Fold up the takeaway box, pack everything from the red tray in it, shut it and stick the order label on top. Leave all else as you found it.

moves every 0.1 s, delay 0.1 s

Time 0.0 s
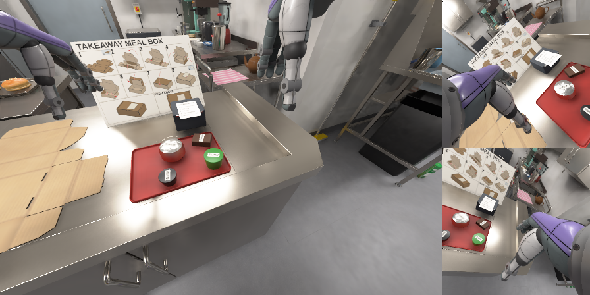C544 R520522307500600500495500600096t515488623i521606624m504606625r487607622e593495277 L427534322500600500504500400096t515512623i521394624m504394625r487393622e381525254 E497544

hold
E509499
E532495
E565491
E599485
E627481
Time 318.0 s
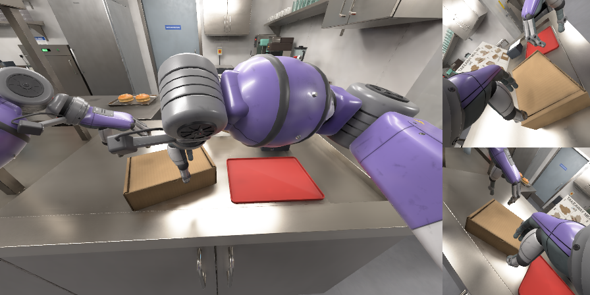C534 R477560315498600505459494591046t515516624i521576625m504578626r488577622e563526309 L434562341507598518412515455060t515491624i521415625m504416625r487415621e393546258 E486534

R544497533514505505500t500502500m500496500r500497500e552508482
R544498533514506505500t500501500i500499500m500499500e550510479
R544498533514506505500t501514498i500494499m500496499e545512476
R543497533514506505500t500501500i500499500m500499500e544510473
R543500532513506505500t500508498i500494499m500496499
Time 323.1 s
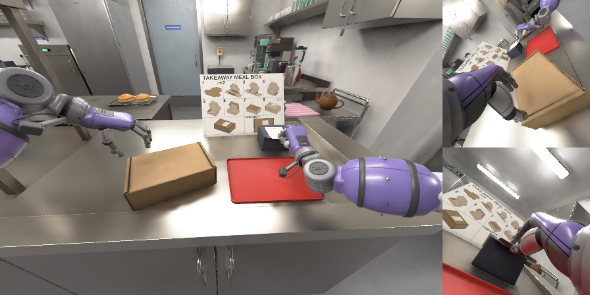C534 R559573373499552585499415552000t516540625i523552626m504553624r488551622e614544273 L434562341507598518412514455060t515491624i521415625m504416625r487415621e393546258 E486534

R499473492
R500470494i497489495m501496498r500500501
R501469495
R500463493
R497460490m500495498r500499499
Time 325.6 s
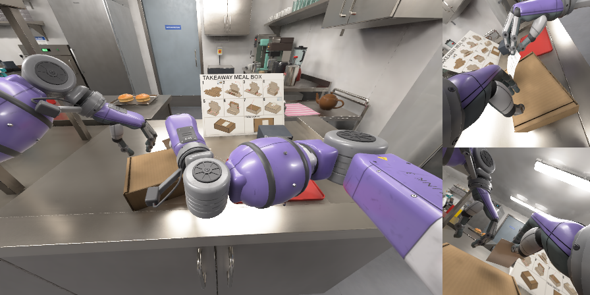C534 R469550337468556576478417552000t514541624i520551626m504554625r488547620e563546308 L440562338500600500411500453031t516475624i521430625m504428625r487428621e399541265 E486534

Li500495501m500499501
hold
Lm500499500
hold
L499501500
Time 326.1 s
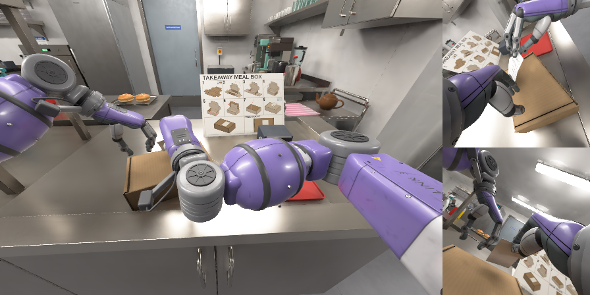C534 R466550335466556576477417551000t514541624i520551626m504554625r488547620e561547309 L440562338500600500411500453034t514477625i521428625m504428625r487428621e399541265 E486534

hold
Rm500497499
hold
hold
R501513499
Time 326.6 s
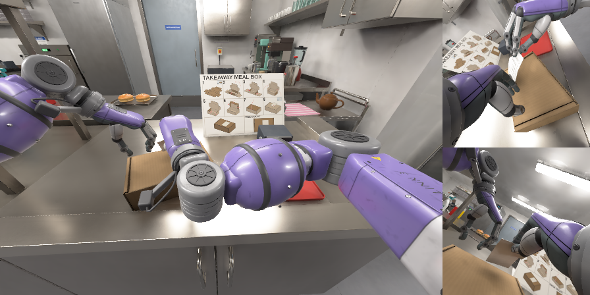C534 R466550335466556576477417551000t514542624i520551626m504554625r488547620e561547309 L439562338500600500412500453034t514478625i521428625m504428625r487428621e399541265 E486534

R501525498
R502529496e501515496
R503523494e501511497
R504521492e501510497
R504520491
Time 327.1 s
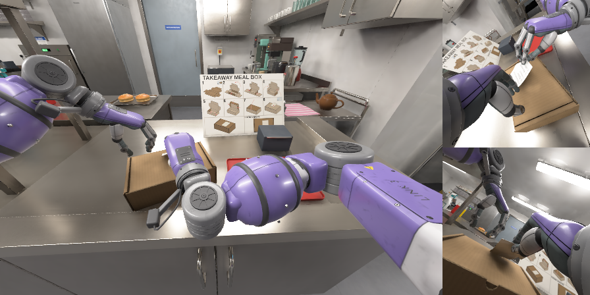C534 R467561333466556576477417551000t514542624i520551626m504554625r488547620e561552308 L439562338500600500412500453034t514478625i521428625m504428625r487428621e399541265 E486534

R503519492
R503519494
R501512497
hold
R500501500i500486494
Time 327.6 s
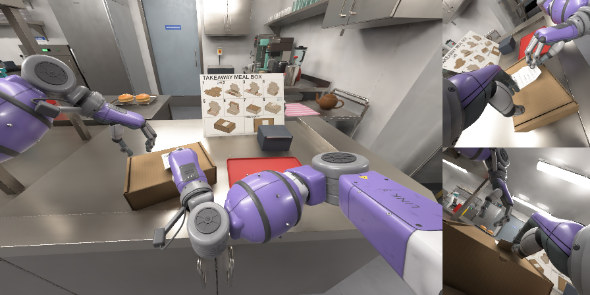C534 R468569330466556576477417551000t514542624i520551626m504554625r488547620e562558306 L439562338500600500412500453034t514478625i521428625m504428625r487428621e398541265 E486534

hold
hold
hold
L513505505
L526509510500501500500
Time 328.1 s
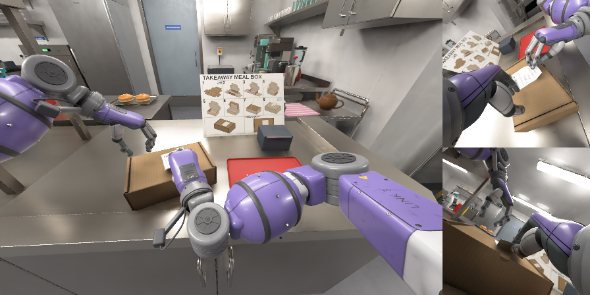C534 R469569330466556576477417551000t514541624i520551625m504554625r488547620e562558306 L440562339500600500412500453034t514478625i521428625m504428625r487428621e399541265 E486534

L535512513500502500500
L534512513
L533513512500502500500
L531513512
L521516508
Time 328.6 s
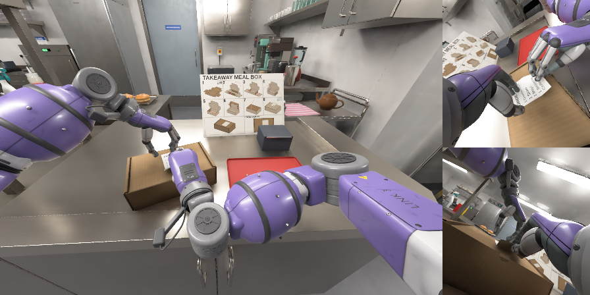C534 R469569330467556576477417551000t514541624i520551625m504554625r488547621e562558306 L457568345500600500410500456034t514478625i521428625m504428625r487428621e407543272 E486534

L508518503
Rt505514495 L500513500
L498510500
L498510500t501501500
hold
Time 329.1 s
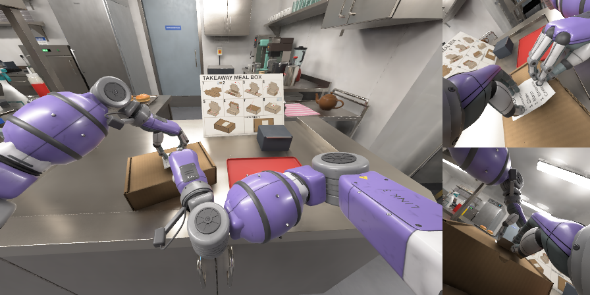C534 R469569330466556576477417551000t515541624i520551626m504553625r488548621e562558306 L461572347500600501410501456034t514478624i521429625m504429625r487428621e410546274 E486534

Rm500499500r501498499 Li500498501
hold
Rt503511496i500489495 Lt502501500m500499501
R499498502t501504499i500496499r500499500
R498496503t500499500i499500500m500501500r499501500
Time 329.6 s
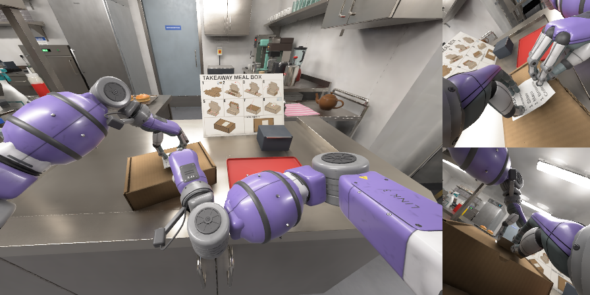C534 R469569330466556576477417551000t515541624i522551626m504553625r488547621e562558306 L461572346500600501410501456034t514478624i521429625m504429625r487428621e410546274 E486534

R498494503t500499500i499501500m500502500r499502500
R498495503t500498500i500505501m500503500r500503500 Li500497501m499498501
R499496503t501499499i500505500m500503499r500503500 Lt502500501
Rt501496499i500510500m500506500r500508500
R501500498496500498500t501491499i500510499m500508500r500512501e499494502 Lt503501501i500496500
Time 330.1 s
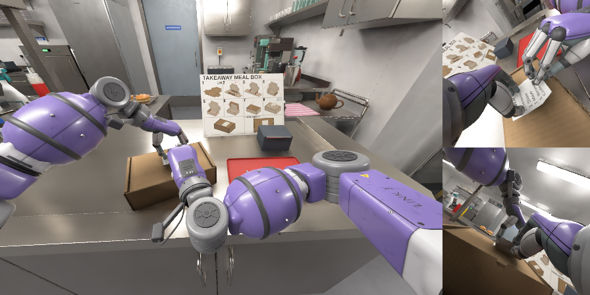C534 R468567331466556576477417551001t514537625i520551626m504556625r488550621e562557307 L461572346501600501410501456034t514478624i521429625m504429625r487428621e410546274 E486534

R502500494492500496500t501491500i500511499 Le498500499
R503499492490500495500t501493500i501506500r500507501
R504499493490500495500t500499500 Lm500498501
R504500494489500495500t500502500
R504499495489500495500 Li500500501
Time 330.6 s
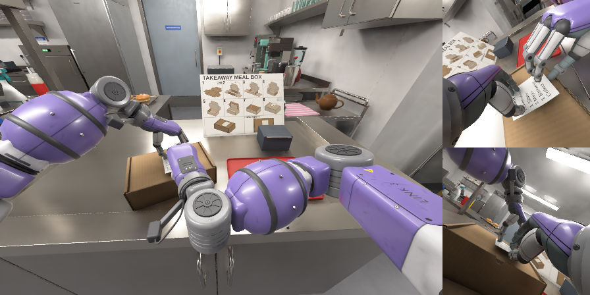C534 R470567328471568567472427562021t515528624i521563626m504564625r487563622e562554307 L460572346500600501410500456036t515478624i521426625m504428625r487428621e410545274 E486534

R506493500487497494500
R509487506486493492500e520476500 Li500501500
R510484510485490492500e528468499 Lm501498501
R511484511485489492500e527470496 Li500502500
R514489515486488491500 Li500502500
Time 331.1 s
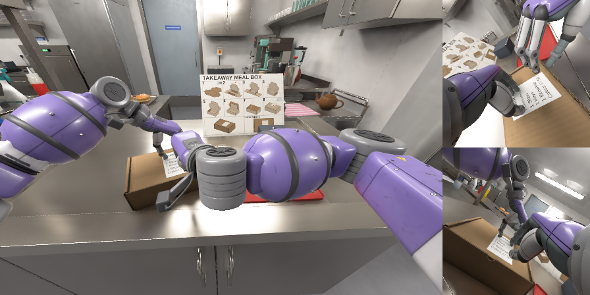C534 R473564328474583549459445573019t515530624i521563626m504564625r487564622e568545308 L460572347500600501410501456035t515478625i521426626m504428625r487428621e410545274 E486534

R517494519488486491500
R519497523489485491500 Lt501502500i500502499
R519497523489485491500 L499509499i500503499
R519498524489485491500 L498502499
R519498523490485491500t500497501i500504500m500503501r500504500 L499494497i499500500m500497501
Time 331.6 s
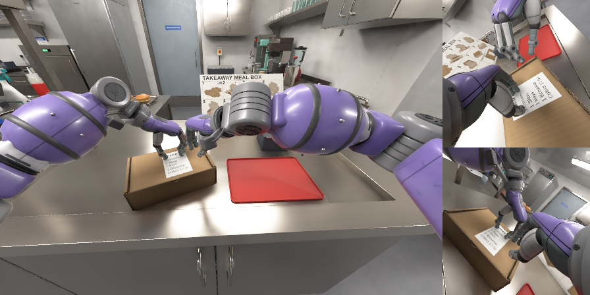C534 R483560337481596521433472568019t515530624i521563626m504564625r487564622e582535303 L460572347500600501410500456035t515478624i521429625m504429625r487428621e410545274 E486534

R525496525492484492500t500491501i500509500m500509501r500509500 L506492484i500499501
R531494526495482494500t500486500i500514500m500514500r500512500 L512495472t499499500m499500500
R537493528497481495500t500488500i500512500m500512500r500512500 L510506476m500502499
R538494530497481495500 L504513490m500502499
R539495531497481495500t500497500 L501512499
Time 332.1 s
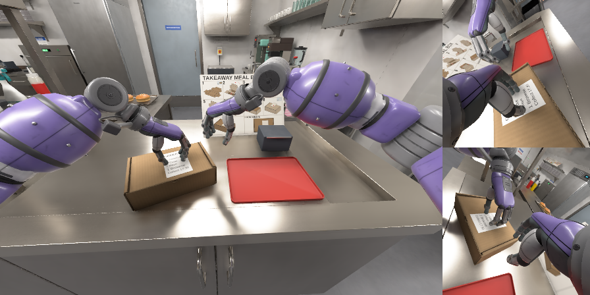C534 R498557350489599507413487547047t515516625i521578626m504578626r487578622e587532301 L464572338500600501410500456036t516479624i521428626m504427625r487428621e406547271 E486534

R536496528498481495500 L500505500
R524497519499487497500 L499499500i500499500
L500493498
L506491485
L512495473
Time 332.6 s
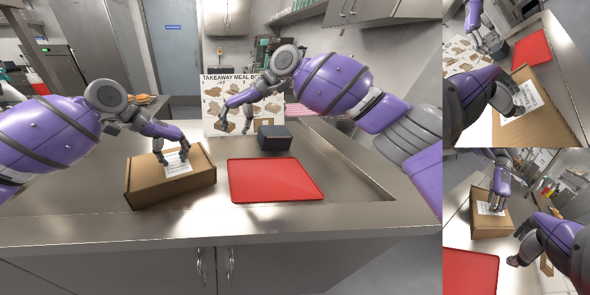C534 R511556359492600502404492527050t515515625i521579626m504579626r487580622e584532302 L464570337500600500410500456036t515479624i521428626m504428625r487428621e406547270 E486534

L510507478
L504515491
L500513499
hold
hold
hold
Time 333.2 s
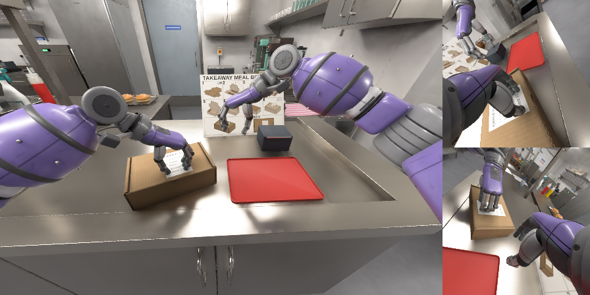C534 R510556359493600502404493528050t515515625i521579626m504579626r487580622e584532302 L467572330500600501410500456035t515479624i521428626m504428625r487428621e402550267 E486534

hold
L491492498500499500500t499503500i500497500m500497501r500497500e493493496
Re501496500 L481479496500497499500t499508500i500491500m500491501r500492500e487487491
L466474493502494498500m500492500
L456480490502492497500t500504500i500496500m500496500
L449487488501491497500
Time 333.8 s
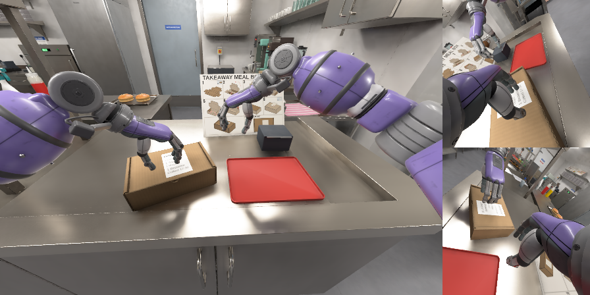C534 R510555359493600502404492528050t515515625i521579626m504579626r487580622e584531302 L458565328502600502413502451050t514485624i521420626m504420626r487421621e398546263 E486534

L448488488501492497500
L450488488502492498500
L449487488502491498500
L450488488501491497500e482492468
L453488489501492497500
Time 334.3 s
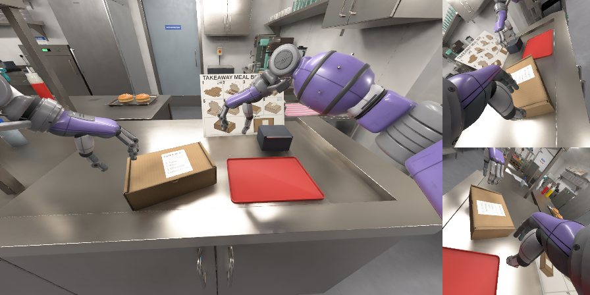C534 R510556359493600502404493528050t515515625i521579626m504579626r487580622e584531302 L432558322506600506422509438050t515486624i521420626m504420626r487420621e386545247 E486534

L470492493501495499500
L489497497
hold
hold
hold
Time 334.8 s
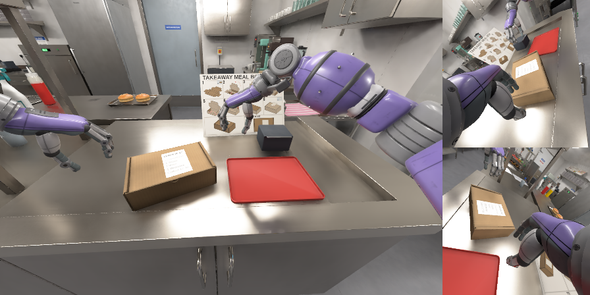C534 R510555359493600502404493528050t515515625i521579626m504579626r487580622e584531302 L421556319508599507426511434050t515486624i521420626m504420626r487420621e381542238 E486534

hold
L500500500
hold
hold
hold
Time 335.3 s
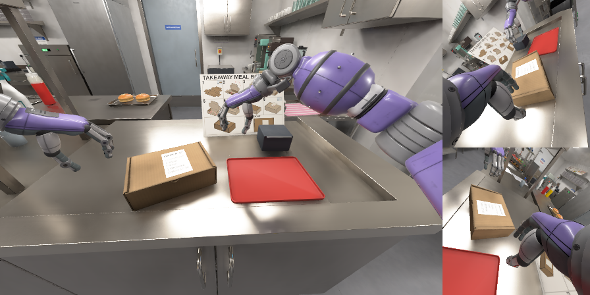C534 R511555359493600502404493528050t515515625i521579626m504579626r487580622e584531302 L422556320508599507426510434050t515486624i521420626m504420626r487420621e381542238 E486534

hold
hold
hold
hold
hold
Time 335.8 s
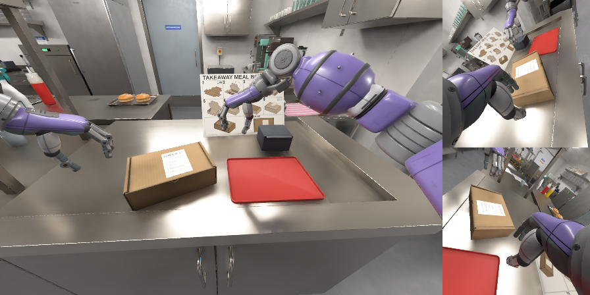C534 R511555359493600502404493528050t515515625i521579626m504579626r487580622e584531302 L422556320508599507426510434050t515486624i521420626m504420626r487420621e382542238 E486534

done
